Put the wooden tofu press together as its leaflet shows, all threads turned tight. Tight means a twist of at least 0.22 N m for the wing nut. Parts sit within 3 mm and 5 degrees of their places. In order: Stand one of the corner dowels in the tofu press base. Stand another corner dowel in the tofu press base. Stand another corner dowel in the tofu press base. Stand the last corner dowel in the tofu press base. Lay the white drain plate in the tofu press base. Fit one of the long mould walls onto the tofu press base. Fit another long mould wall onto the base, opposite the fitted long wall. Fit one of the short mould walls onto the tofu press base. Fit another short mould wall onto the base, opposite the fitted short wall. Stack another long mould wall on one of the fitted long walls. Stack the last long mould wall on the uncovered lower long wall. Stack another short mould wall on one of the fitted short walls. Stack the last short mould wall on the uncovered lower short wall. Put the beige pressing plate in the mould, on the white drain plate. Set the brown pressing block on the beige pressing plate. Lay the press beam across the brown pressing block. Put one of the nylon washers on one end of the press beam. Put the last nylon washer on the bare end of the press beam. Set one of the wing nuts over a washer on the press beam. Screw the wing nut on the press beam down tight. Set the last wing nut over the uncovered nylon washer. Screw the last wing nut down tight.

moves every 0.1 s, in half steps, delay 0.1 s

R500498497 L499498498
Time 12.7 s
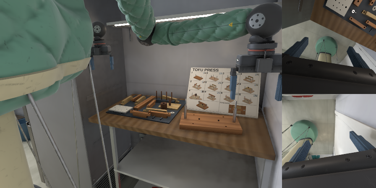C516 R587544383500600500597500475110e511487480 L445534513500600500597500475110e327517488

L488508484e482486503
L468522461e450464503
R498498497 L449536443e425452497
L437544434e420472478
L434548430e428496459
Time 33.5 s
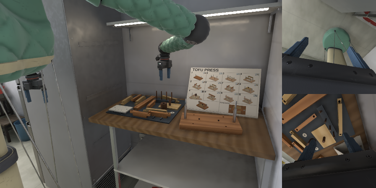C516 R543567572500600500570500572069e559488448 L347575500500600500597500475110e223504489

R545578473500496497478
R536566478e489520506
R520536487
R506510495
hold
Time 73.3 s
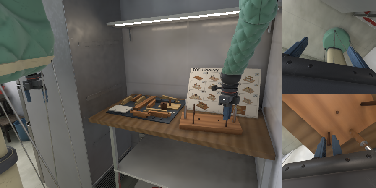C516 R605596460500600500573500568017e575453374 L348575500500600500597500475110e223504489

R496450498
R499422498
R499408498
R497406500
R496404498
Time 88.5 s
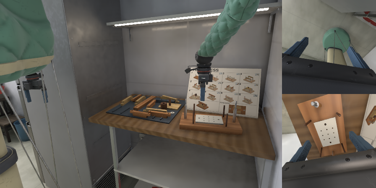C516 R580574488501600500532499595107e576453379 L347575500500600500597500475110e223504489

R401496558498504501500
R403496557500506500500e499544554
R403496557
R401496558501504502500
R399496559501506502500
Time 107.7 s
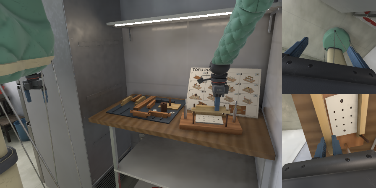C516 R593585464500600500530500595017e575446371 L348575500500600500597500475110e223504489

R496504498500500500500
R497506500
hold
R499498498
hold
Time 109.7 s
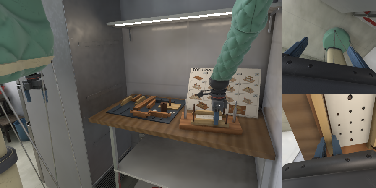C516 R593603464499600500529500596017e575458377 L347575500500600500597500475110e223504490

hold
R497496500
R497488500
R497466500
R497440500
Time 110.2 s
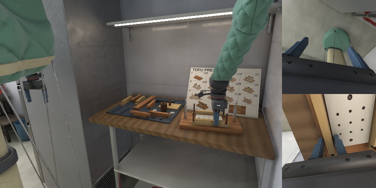C516 R593601464499600500529500596030e575456376 L348575500500600500597500475110e223504489

R497418500
R496410498
R488408504
R474416515500502500500
R450436533500504500500
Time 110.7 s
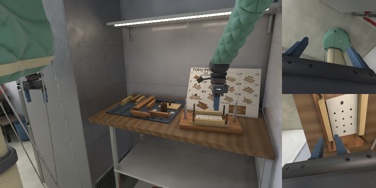C516 R592582465500600500529500596030e575445371 L347575500500600500597500475110e223504489

R428456547500506500500
R414480556500506500500
R411492558500506500500
R408498560500506500500
R408498560500506500500e505546549
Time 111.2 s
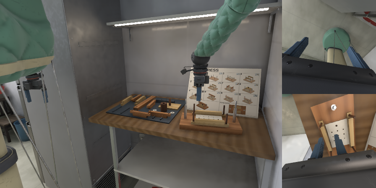C516 R572574479500600500534500594030e575447373 L348575500500600500597500475110e223504490

R405496560500506500500e503550553
R403494564500506500500e502552559
R400498564500506500500e499562561
R408496560500506500500
R408500558500508500500
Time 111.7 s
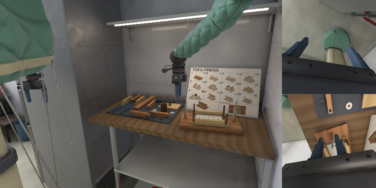C516 R548574495500600500540500592030e576459385 L348575500500600500597500475110e223504490

R411502558
R422518550500506500500
R433536544
R457550526
R477560513502502499500
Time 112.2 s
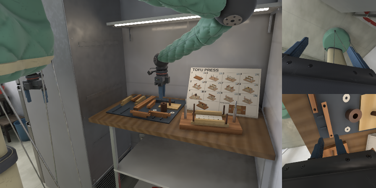C516 R528580509500600500544500590030e574474400 L348575500500600500597500475110e223504490

R491564502
R494564499e488532524
R499560498
R500552500
R496530498
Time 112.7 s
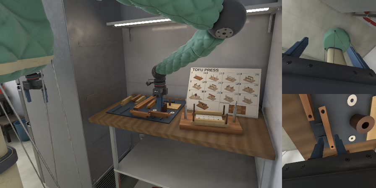C516 R527599510500600500545500589030e570485406 L348575500500600500597500475110e223504489

hold
R499496498
R499496498
R496496501
R477498510500498500500
R459502519
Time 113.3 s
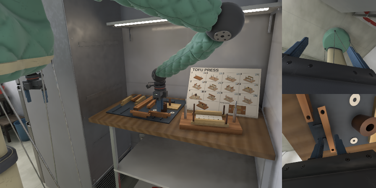C516 R526600510500600500545500589030e570486407 L347575500500600500597500475110e223504489

R453510521
R459518519
R473530511500498500500
R488534501
R498522497
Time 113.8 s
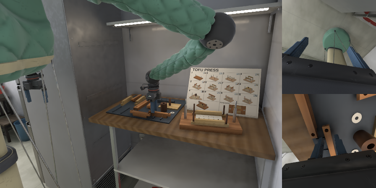C516 R517605515500600500544500590030e566493413 L347575500500600500597500475110e223504490

hold
hold
hold
R499498498500500500470
hold
hold
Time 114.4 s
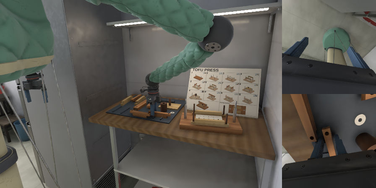C516 R517608514500600500543500590030e566494413 L347575500500600500597500475110e223504489

R499496498
hold
hold
R499480498
R499450498
R499424498
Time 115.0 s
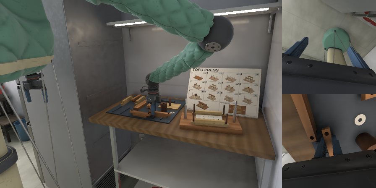C516 R517607514500600500543500590017e566494413 L347575500500600500597500475110e223504489

R497408500
R499404498
R499404498e516458498
R499406498
R497402500
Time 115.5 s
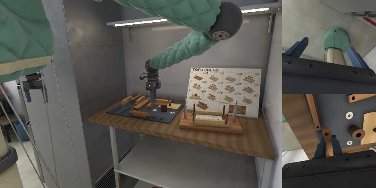C516 R517585514500600500543500590017e570483409 L347575500500600500597500475110e223504489

R512408493498506501500
R535414486500516500500
R559440478500526500500
R577472472500534500500
R587500469500538500500
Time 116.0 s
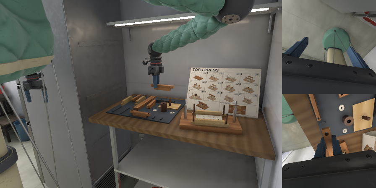C516 R524563512500600500553500585017e574471401 L347575500500600500597500475110e223504490

R593510470500540500500
R593514470500540500500
R589514468500538500500
R587510469502538499500
R589510468499538498500
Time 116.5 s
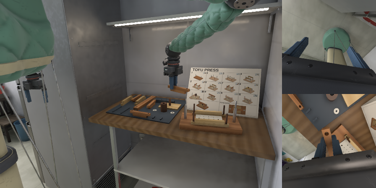C516 R548566504499600500579500561017e576463390 L348575500500600500597500475110e223504489

R591512468499540498500
R590512469500540500500
R587512469502538499500
R590510469502538499500
R587512469500538500500
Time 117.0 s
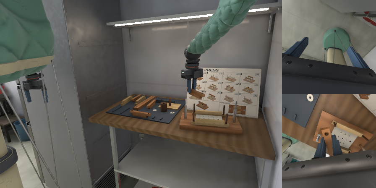C516 R573570496500600500596500529017e576457383 L348575500500600500597500475110e223504489

R589512468499540498500
R590512469499540498500
R588510470502538499500
R589514468502538499500
R584518468500536500500e501508514
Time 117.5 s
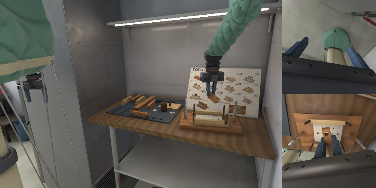C516 R599575487500600500599500490017e576456380 L348575500500600500597500475110e223504489

R567526476499530498500e500518520
R542534486499520498500
R518544491
R505542496502502499500
R498530497
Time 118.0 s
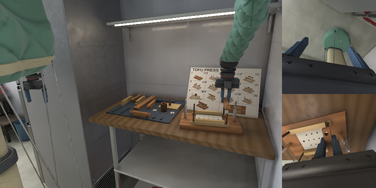C516 R612584483499600500596500471017e576459383 L348575500500600500597500475110e223504489

R498512497
hold
hold
hold
hold
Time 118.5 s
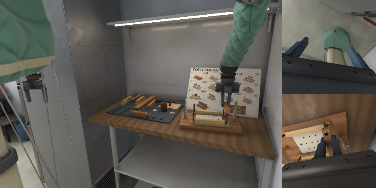C516 R612588483500600501596500471017e576461384 L347575500500600500597500475110e223504489

R497496500
R496496501
hold
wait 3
R497498500497502500500
R497500500
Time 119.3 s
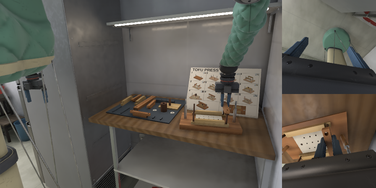C516 R612588483500600500596500471017e576462384 L348575500500600500597500475110e223504489

R497502500
R499504498
R496504498
R496502498
hold
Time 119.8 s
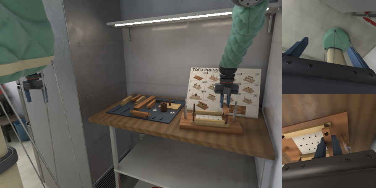C516 R612590483500600499596500470017e575463386 L348575500500600500597500475110e223504489

R499496498
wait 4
R498494497
hold
hold
R499496498
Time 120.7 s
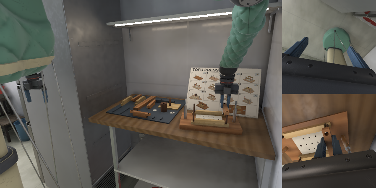C516 R612590483500600499596500470017e575463386 L348575500500600500597500475110e223504489

hold
R499504498
R499518498
R500530497504498499500
R500532497509498498500
R499526498509500498500
R497516500
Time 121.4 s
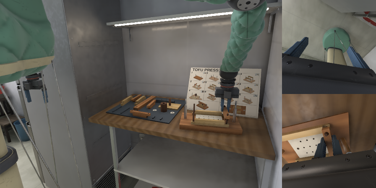C516 R613596483500600502596500471017e575466387 L348575500500600500597500475110e223504489

R496506498502500499500
R498500497
R498496497
R498496497
R498498497497500500500
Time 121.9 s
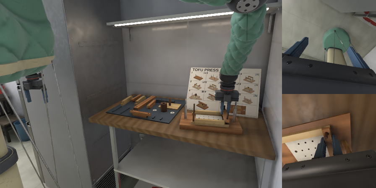C516 R612599483501600504596500471017e575467387 L348575500500600500597500475110e223504489

R498500497496500501500
R497504500496500501500
R497508502496500501500
R495510504496500501500
R496510501
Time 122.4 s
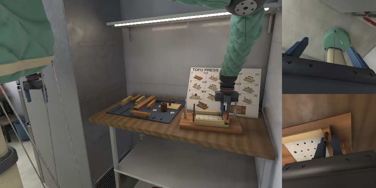C516 R612601483500600501596500471017e574469388 L348575500500600500597500475110e223504489

R497508500
hold
R498498497
hold
hold
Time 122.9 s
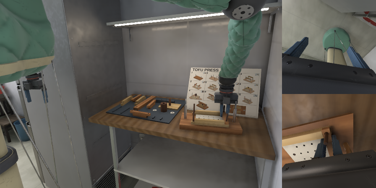C516 R612603483500600500596500471017e574471390 L348575500500600500597500475110e223504489

hold
R497498500500500500513
hold
hold
hold
R499496498
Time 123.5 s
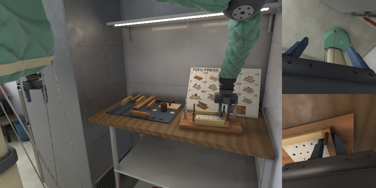C516 R612604483500600500596500471030e574471390 L348575500500600500597500475110e223504489

hold
R499480498
R497452500
R499426498
R498414497
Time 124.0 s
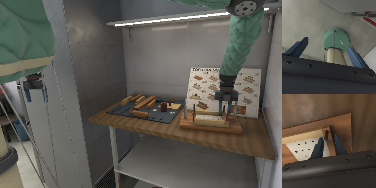C516 R612598483500600500596500471030e575469388 L348575500500600500597500475110e223504489

R490412503
R477414515
R456436531500502500500
R434466545
R418494558500502500500
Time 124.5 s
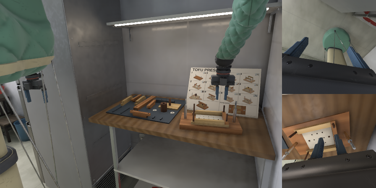C516 R606578488500600500595500470030e576458383 L347575500500600500597500475110e223504489

R412508562501504502500e498534544
R413514561
R413514561500502500500
R412514560500504500500
R411512561500504500500
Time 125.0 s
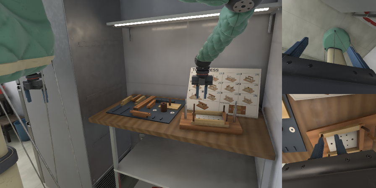C516 R584582504500600500595500468030e575466391 L348575500500600500597500475110e223504489

R409514562
R412516562500502500500
R413516561500504500500
R411516561500504500500e482546569
R414514558
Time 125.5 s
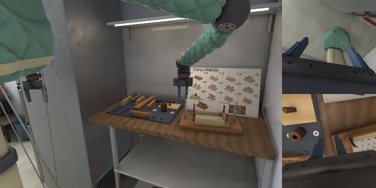C516 R561587521500600500594500465030e572478405 L347575500500600500597500475110e223504489

R413512561502502499500
R412516560500504500500
R413514561500504500500
R413514561500504500500
R413514561
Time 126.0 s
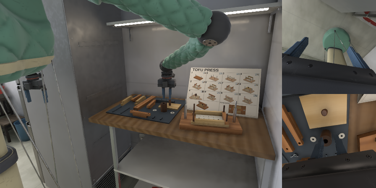C516 R536592539500600500592500462030e565492425 L347575500500600500597500475110e223504489

R413514561502502499500e461542578
R413514561502504499500e458538577
R422520552
R444528538
R466524521
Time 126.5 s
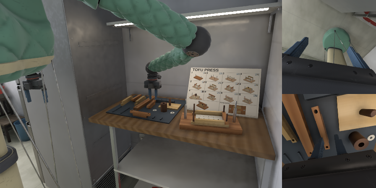C516 R517597553500600500591500460030e557500439 L347575500500600500597500475110e223504489

R486512508
hold
hold
hold
hold
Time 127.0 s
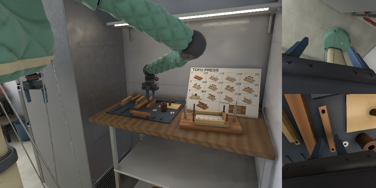C516 R514600555500600500591500460030e554503442 L347575500500600500597500475110e223504489

hold
hold
R500498497
R500498497
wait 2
R510500520500502500500
R519504541
R521510547
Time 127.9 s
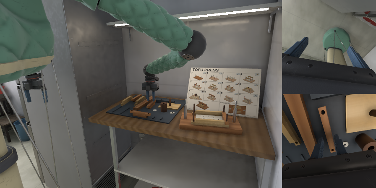C516 R516600558500600500591500459030e552504445 L347575500500600500597500475110e223504489

R518518539
R511530521
R503534508
R500522497e485510517
hold
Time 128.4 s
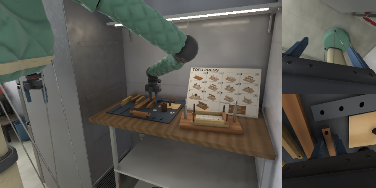C516 R519607565500600500591500459030e548507450 L347575500500600500597500475110e223504489

R500498497
hold
hold
hold
R499496498500500500470
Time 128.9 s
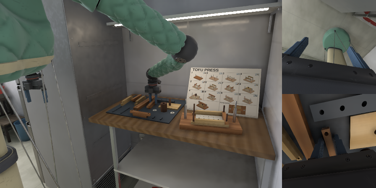C516 R519608565500600500591500459030e548507450 L347575500500600500597500475110e223504489

hold
hold
hold
R502482496
R505454494
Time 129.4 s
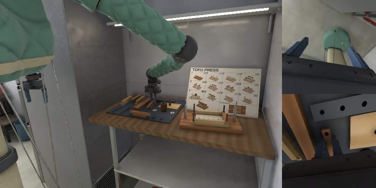C516 R519608565500600500591500459017e548507450 L347575500500600500597500475110e223504489

R517438477
R538438448500498500500
R557444426500496500500
R564450419501496502500e547456434
R562456417498496501500e543454434
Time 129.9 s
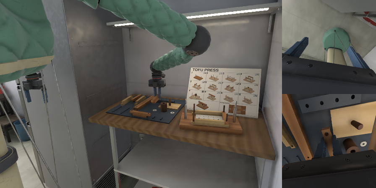C516 R528594554500600501592500461017e557499439 L347575500500600500597500475110e223504489

R564456416498496501500
R562458420498494501500
R564456419500496500500
R561454418500496500500
R561454415500496500500
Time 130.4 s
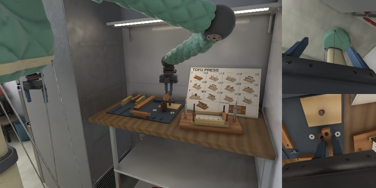C516 R545583533500600501593500464017e569485418 L348575500500600500597500475110e223504489

R564454416500496500500
R561456418500496500500
R561456418499496498500
R561454418498496501500
R559462422498496501500
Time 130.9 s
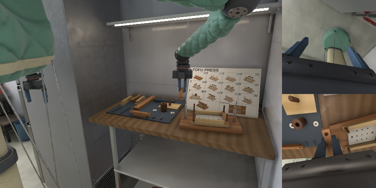C516 R563571509500600500595500468017e575465392 L348575500500600500597500475110e223504489

R557476423500496500500
R544502439
R528528461500498500500
R513544480
R504546492
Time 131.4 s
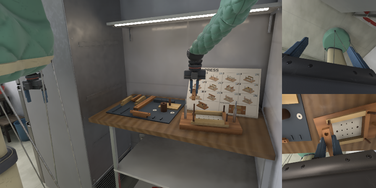C516 R574573495500600500596501471017e576458383 L347575499500600500597500475110e223504489

R498544497499500498500
R499542498e498524524
R497540500
R497538500
R498530497
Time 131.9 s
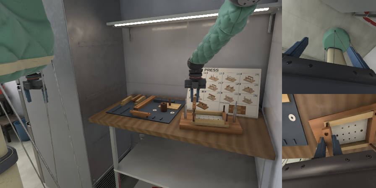C516 R574585495500600500596500471017e576463387 L348575500500600500597500475110e223504489

R498512497
hold
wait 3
R497496500
R494496499
hold
